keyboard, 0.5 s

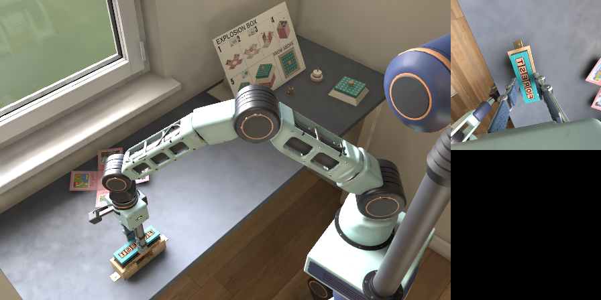R -245 1019 657, 0 100 1, -71 -1 70, 38. Base. Camera 1108, 0 71 70, 100 0 0

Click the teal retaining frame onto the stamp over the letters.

> d1 r16 q1 x38
